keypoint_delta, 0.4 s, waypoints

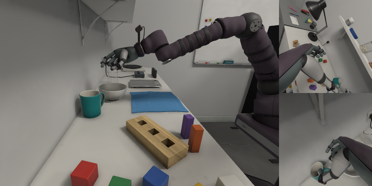R -135 108 585, -59 56 -59, -71 0 71, 38, tips 15 5 131, 15 80 131, 7 35 79, -9 32 70, -22 32 62. L 276 -88 228, -85 21 49, 38 -38 84, 114, tips 15 24 137, 21 -109 141, 4 -109 141, -13 -110 136, -28 -111 118. Camera 298, 1 35 94, 100 -3 0

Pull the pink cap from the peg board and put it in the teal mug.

R507496508504500498497500504t500500500i500499500m500500501r500500500l500500500 L500500500
